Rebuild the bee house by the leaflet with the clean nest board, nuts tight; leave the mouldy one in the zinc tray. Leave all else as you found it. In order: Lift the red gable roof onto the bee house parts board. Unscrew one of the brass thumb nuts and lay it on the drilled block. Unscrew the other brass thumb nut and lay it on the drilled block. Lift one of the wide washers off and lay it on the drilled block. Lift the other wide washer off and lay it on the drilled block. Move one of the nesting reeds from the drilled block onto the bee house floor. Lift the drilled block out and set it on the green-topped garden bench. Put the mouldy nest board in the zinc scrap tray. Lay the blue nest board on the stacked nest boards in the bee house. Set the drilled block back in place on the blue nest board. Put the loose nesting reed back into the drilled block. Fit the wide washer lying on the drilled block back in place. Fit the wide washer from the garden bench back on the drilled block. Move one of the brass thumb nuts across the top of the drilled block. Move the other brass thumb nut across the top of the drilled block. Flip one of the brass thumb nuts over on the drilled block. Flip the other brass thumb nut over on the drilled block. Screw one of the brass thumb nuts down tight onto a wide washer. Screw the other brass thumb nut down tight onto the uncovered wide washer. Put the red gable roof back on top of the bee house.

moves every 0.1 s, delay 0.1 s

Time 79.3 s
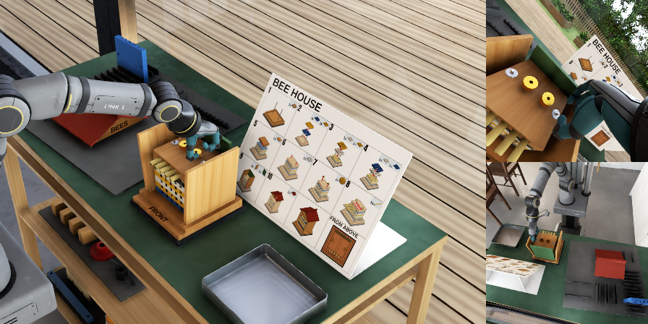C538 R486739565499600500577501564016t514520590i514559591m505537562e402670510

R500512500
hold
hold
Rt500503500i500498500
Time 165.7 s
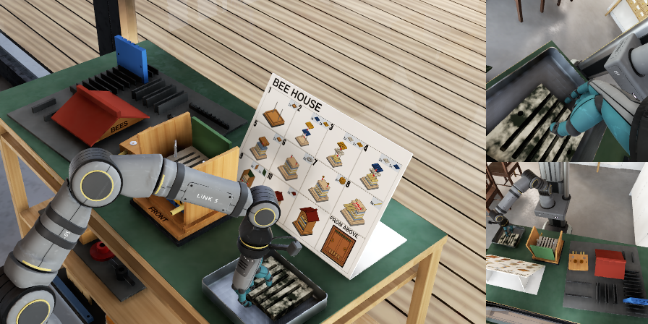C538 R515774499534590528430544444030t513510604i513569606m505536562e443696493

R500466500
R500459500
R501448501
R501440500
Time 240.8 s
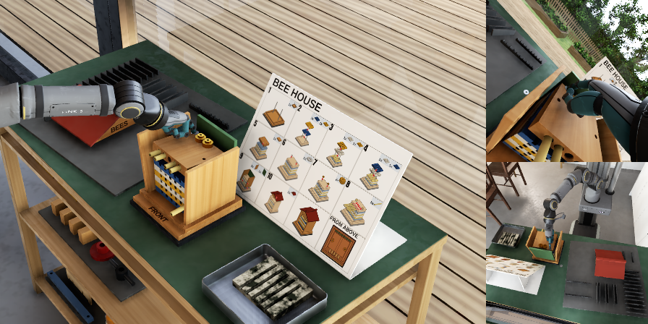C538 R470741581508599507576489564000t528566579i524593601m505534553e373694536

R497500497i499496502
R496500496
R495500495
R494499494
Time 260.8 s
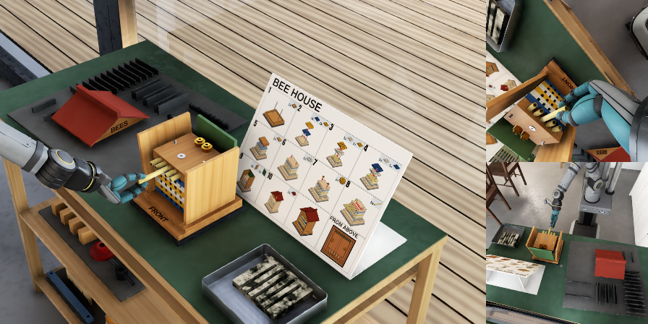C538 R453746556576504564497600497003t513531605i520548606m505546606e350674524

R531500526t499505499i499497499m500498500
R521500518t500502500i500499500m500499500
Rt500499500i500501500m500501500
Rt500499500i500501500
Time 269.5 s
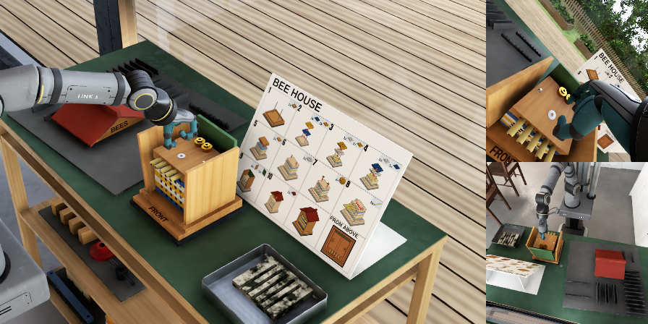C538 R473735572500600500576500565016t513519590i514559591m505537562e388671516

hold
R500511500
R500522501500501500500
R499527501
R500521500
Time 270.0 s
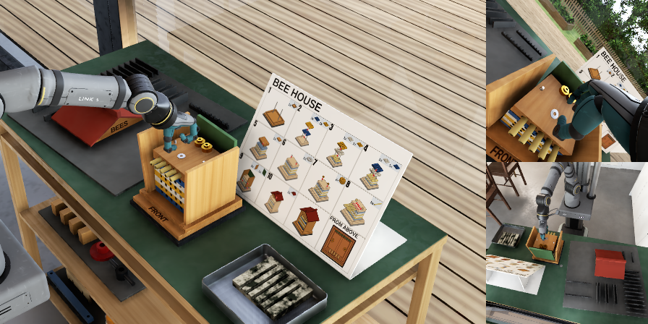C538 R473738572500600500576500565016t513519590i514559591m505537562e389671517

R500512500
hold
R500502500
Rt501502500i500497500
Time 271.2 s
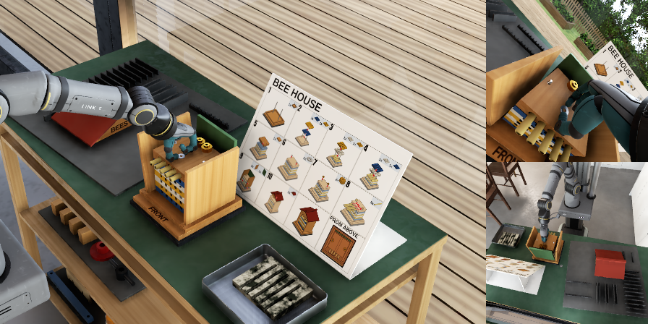C538 R473744573500600500577500564006t514525590i515551591m505537562e391671517

Rt500500499i500499500
Rt501502498i501498498m500500499
Rt501505497i501496497m500500497
Ri501495497
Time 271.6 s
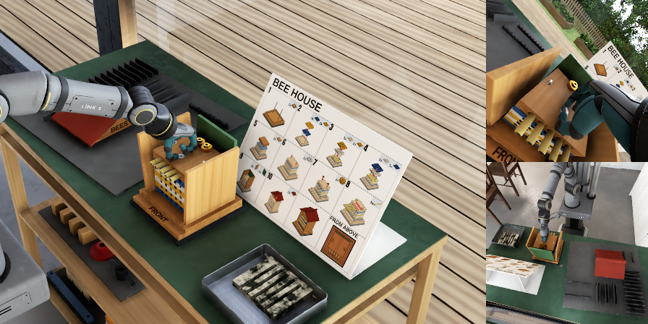C538 R473744573500600500577500564006t515525590i515550591m505537562e390671517

R501498500t500506498i501494498m500500497
R501496500m500500497
R501493500
R500491502t501507497i501494497m500500497
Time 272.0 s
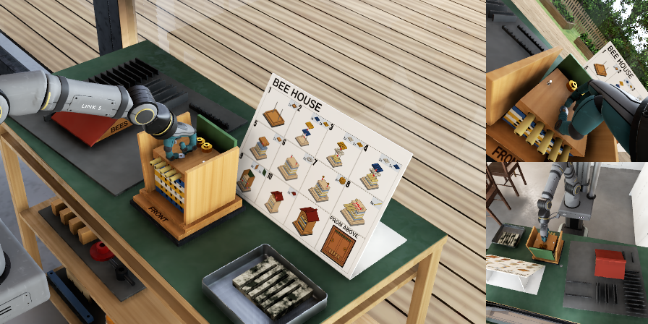C538 R473744573500600500577500564006t515525591i516550592m505537558e390671517

R497490512
R493490524
R490490532m500500498
R490491533
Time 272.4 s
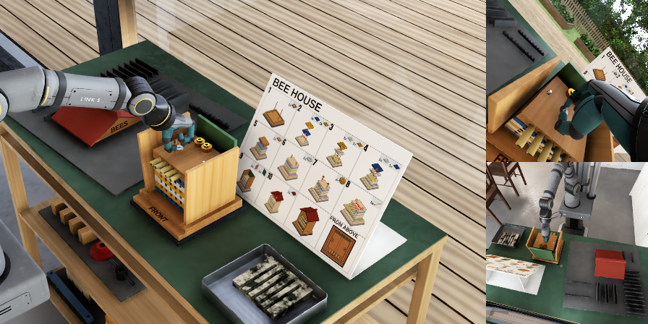C538 R471740578500600500577500564006t515525591i516550592m505537556e390671518

R493494523
R497497512m500501498
R499499503
hold
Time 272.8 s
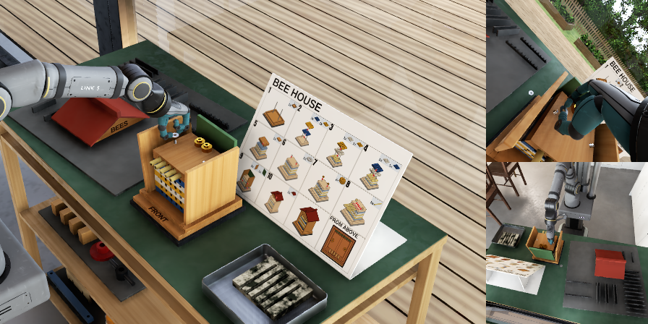C538 R469738585500600500577500564006t515525591i516550592m505537553e390672521

hold
R499504501
R498507502
R498509502
R499507501
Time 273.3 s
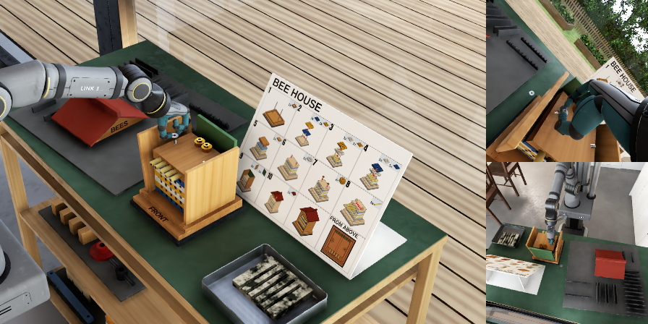C538 R469739586500600500577500564006t515525591i516550592m505538553e390672521

R500505500
R500504500
R501504500
R501504500
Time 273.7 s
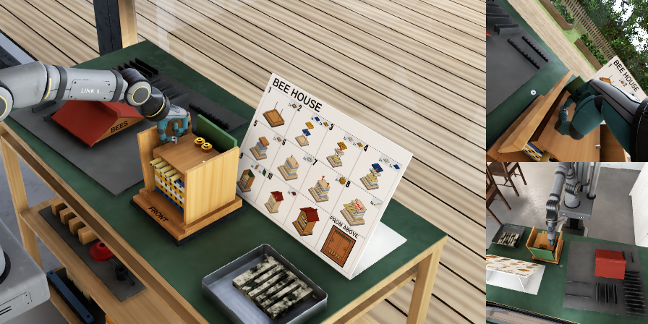C538 R468741586500600500577500564006t515525591i516550592m505538553e390672521

R501504500
R500505499t500505498i500495498
Rt500502499i500498499
Rt500499500i500501500
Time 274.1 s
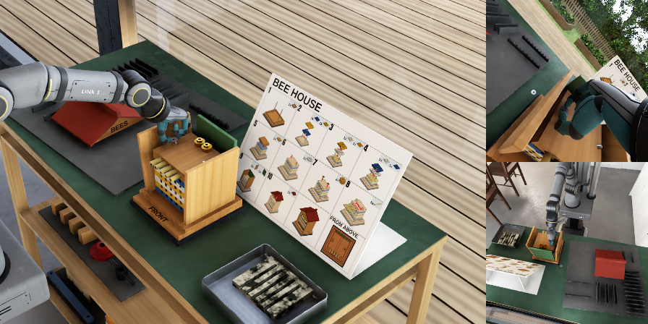C538 R468742586500600500577499564006t515525591i516550591m505538553e391672521

R500503499t500498500i500502501
Rt500497500i500502500
Rt500496500i500503500
Rt499495500i499506500m500499503
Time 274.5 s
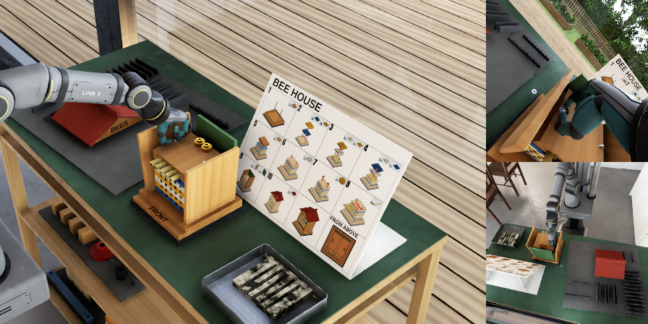C538 R468743586500600500577500564008t515524590i515552592m505538553e391672521

Rt499498500m500499506
Ri499504500m500499507
Rt500501500m500500506
R501498500t500499500i499502500m500500504
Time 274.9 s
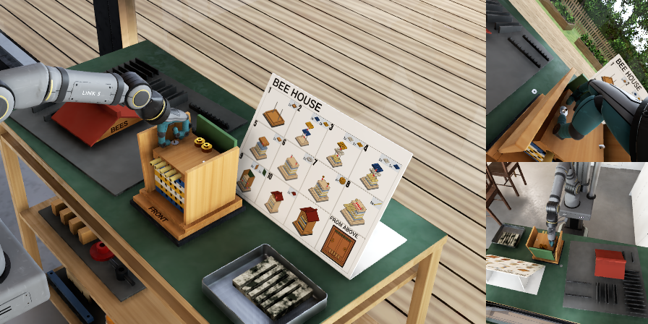C538 R468743586500600500577500564014t514520590i515557592m505537558e391672521

R501489500
R501479500
R503471500i500501500m500500501
R505471501
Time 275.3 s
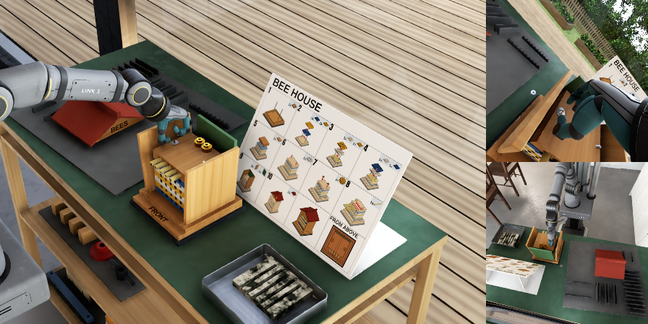C538 R468740586500600500577500564015t514520590i514559592m505537562e390672521

R505480501
hold
hold
R501499500
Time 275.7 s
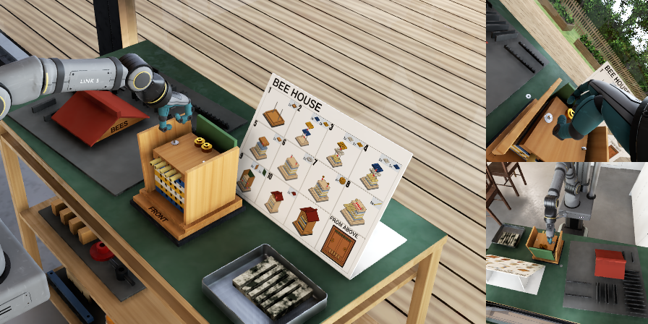C538 R470733586500600500577500564016t514520590i514560592m505537562e390672521

hold
R501498501
R500489507500501500500
R500480516499503500500
R498481529498509499500
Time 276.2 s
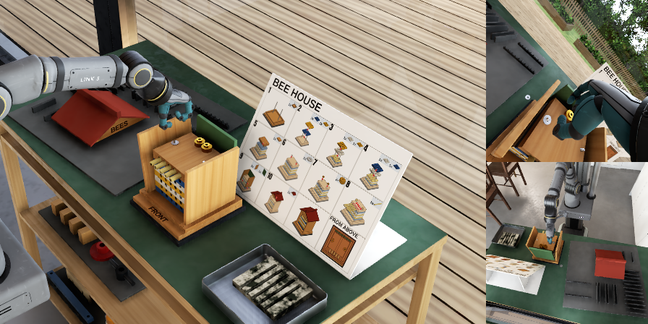C538 R470731587500600500577500564016t514520590i514560592m505537562e390672521

R497490539497515499500
R496498545497520498500
R497503546497521498500
R499512543497521497500
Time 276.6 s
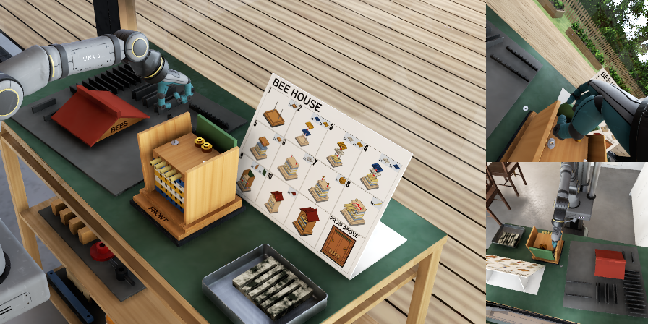C538 R469727601501600497587501549016t514520590i514560592m505537562e392674529

R502525539497520498500
R506543528498516498500
R510558516499512499500
R512565505500508499500
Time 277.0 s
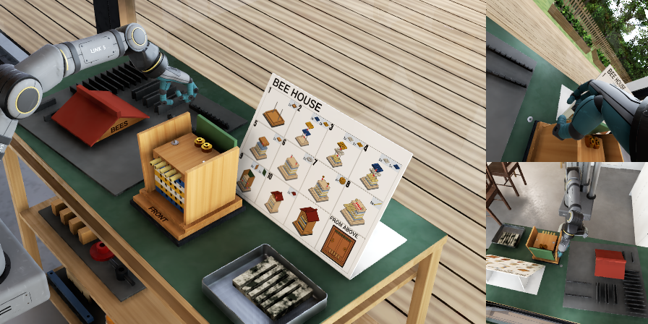C538 R469737613502600493596500528016t514520590i514560592m505537562e396683543

R512566500501506500500
R510562497
R508558495500502500500
R507550493
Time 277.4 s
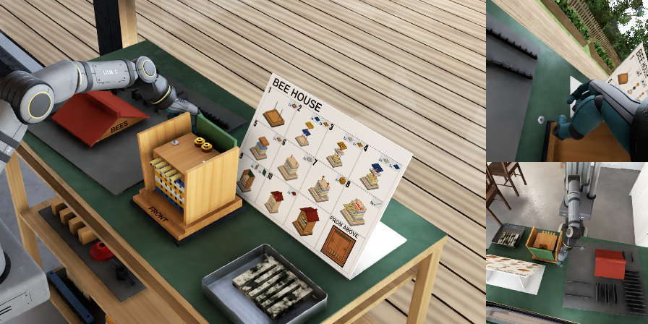C538 R473760614501600493598500521016t514520590i514560592m505537562e400690549

R505542494
R503527495
hold
hold
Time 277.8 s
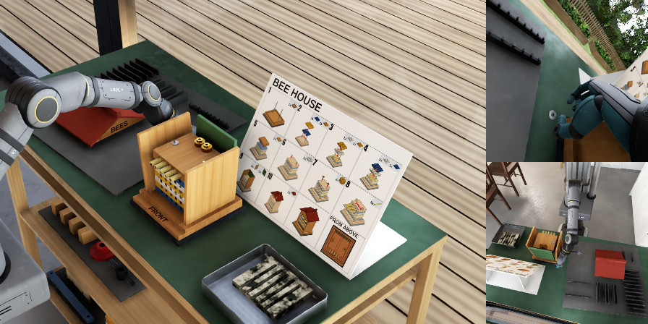C538 R475774612501600493598500521016t514520590i514560592m505537562e402695553

hold
R501510499
R501521499501500500500e505508503
R501526499
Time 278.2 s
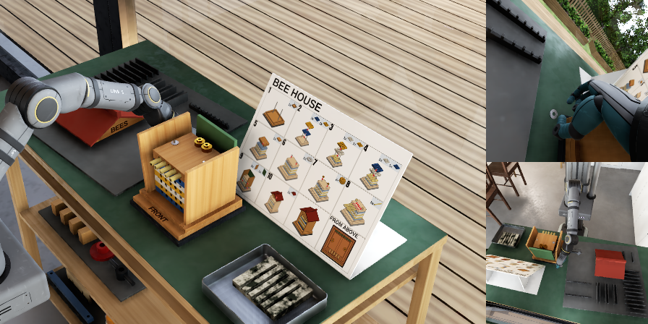C538 R475775612501600493598500521016t514520590i514560592m505537562e402696553

R501521499
R501512499
hold
hold
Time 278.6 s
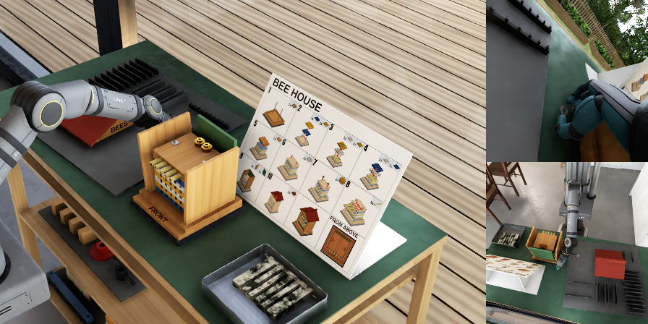C538 R475782612501600493598500521016t514520590i514559591m505537562e403699554

Rt500503500i500497500
Rt501505500i501495500
hold
Ri501495500
R500500499i500495500
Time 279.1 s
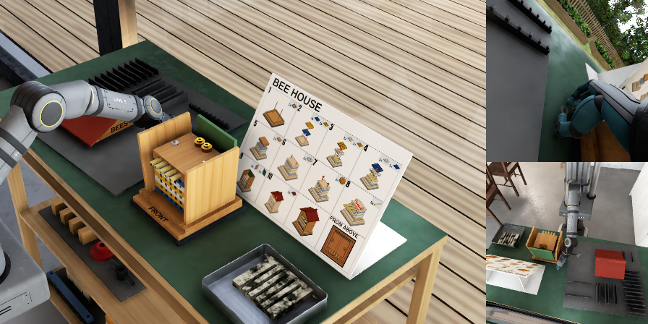C538 R475782612501600494598500521010t514523590i515556591m505537562e403699554

Rt500501500
Rt500502500i500496500
Rt500503500i501496500
Rt500499500i500499500
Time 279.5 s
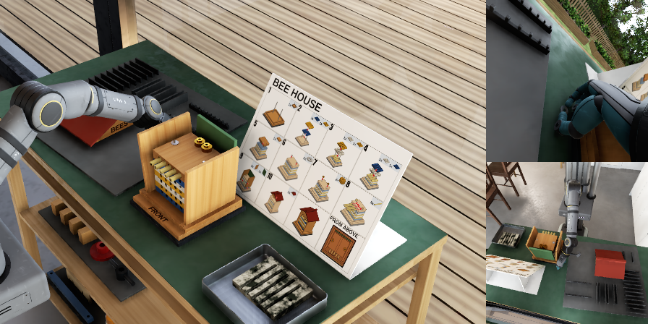C538 R475782611501600494598500521006t515525591i515551591m505537562e403699554

Rt500502499i500498499m500500499
Rt500504497i500496497m500500497
Rt500506497i501495497
Rm500500497
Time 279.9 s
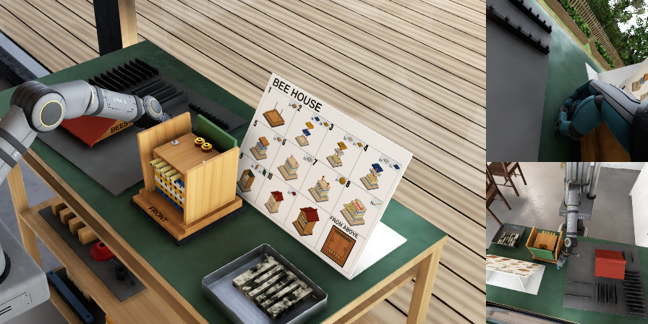C538 R475782611501600494598500521006t515525590i515551591m505537560e403699554

R501498500i501494498m500500497
R501496500t501506498
R501493500m500500497
R500491499
R500493499
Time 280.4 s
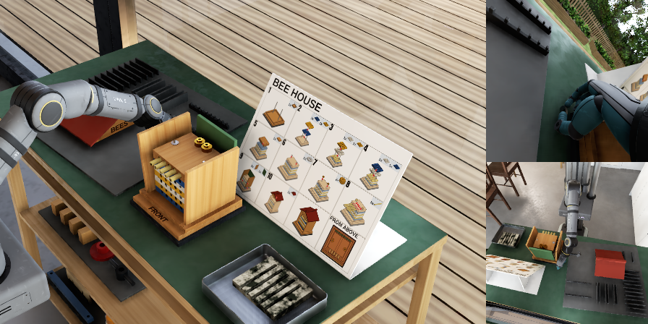C538 R475781612501600494598500521006t515525591i515550592m505537557e403699554

Ri501494497m500500498
hold
hold
R499486502m500501498
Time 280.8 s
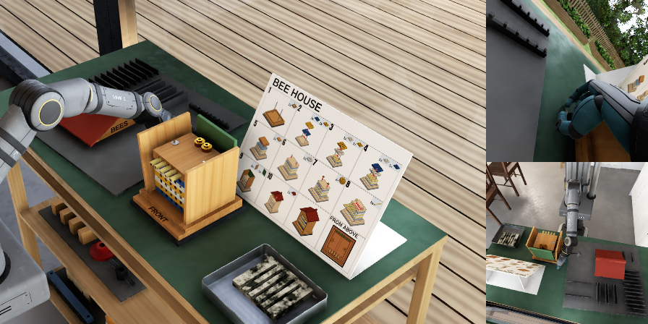C538 R475780611501600494598500521006t515525591i515550592m505537555e403698554

R497471504
R495454506
R494446506
R493438506500498500500
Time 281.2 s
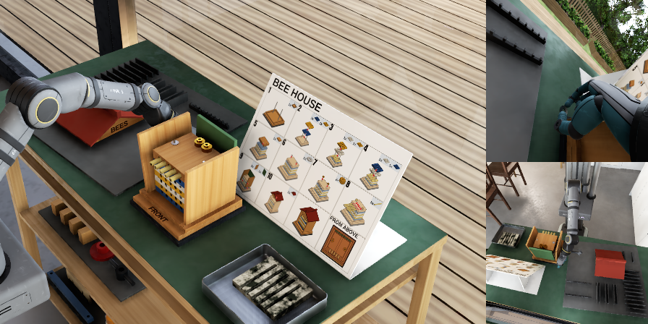C538 R474772613502600494598500521006t515525591i515550592m505538553e402695552

R492434504500497500500t500506497i501494497
R490431501500494500500t500504499
R490432497500492500500t499498502i499501503m500499510
R493451496t499501503i500499503
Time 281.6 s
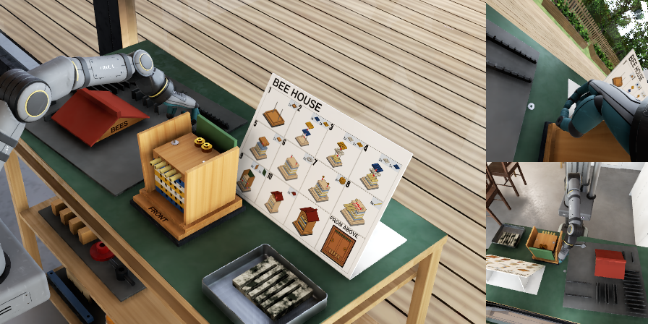C538 R471750614502600494597499524000t516532588i516544589m505538553e398688547

R497475496t499502502
R500495498499499501500t499504500i500497500
Rt500505500
Rt500501499i500498499
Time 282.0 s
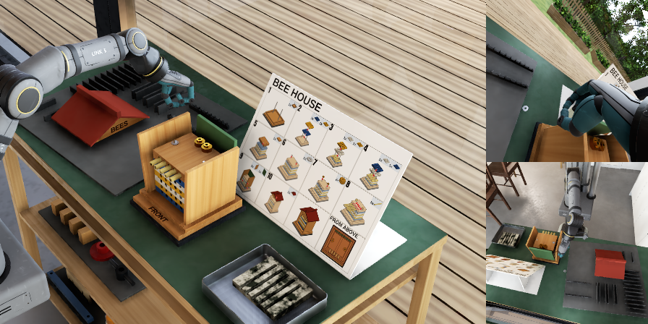C538 R469737613502600494596500529000t514533591i516543592m505536562e397684544

Rt501502499i501497499m500500498
R500497498500499500500i501497498m500500497
R500487494500497500500
R499478490500495500500m500500497
R499471488500494500500
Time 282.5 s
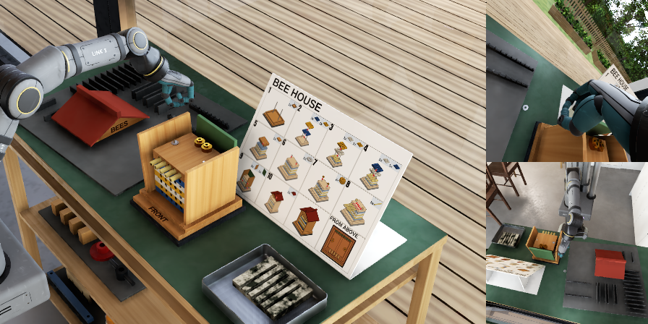C538 R469736613502600493595500531000t515533590i517542591m506537560e397683543

R501473481500492500500
R508480464500488500500m500500499
R516489445500485500500
R522498435500484500500
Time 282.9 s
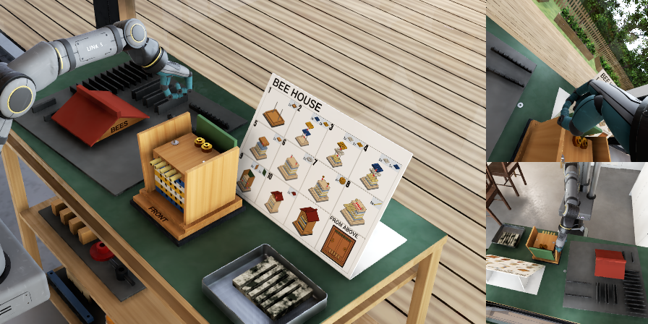C538 R470727606503600493592500540000t515533590i517542591m506537558e395679536

R524504434500485501500
R526509437500486501500
R526512441500488500500
R524515447500491500500
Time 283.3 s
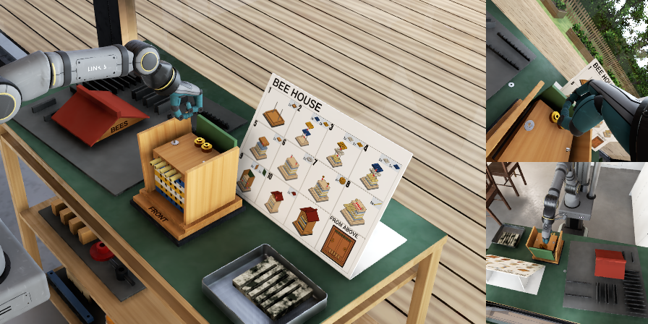C538 R478728584504600494583500556000t515533590i517542591m506537557e393673523

R519518456500493500500i500499499
R514523467
R510523477
R505517488
